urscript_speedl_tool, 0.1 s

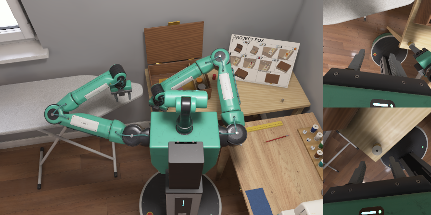R -51 1531 1042, 0 100 1, 89 0 -45, 57. L -248 1375 1042, 0 100 0, 99 0 16, 60. Base. Camera 2430, -2 82 58, 100 3 0

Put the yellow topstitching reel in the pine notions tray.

speedl(in_tool([0.022, 0.005, 0.044, 0.00, 0.00, 0.00]), a=5) # right
rq_move(122) # right
speedl(in_tool([0.000, 0.000, 0.000, 0.00, 0.00, 0.00]), a=5) # left
rq_move(117) # left
set_base([0.000, 0.000, 0.00])
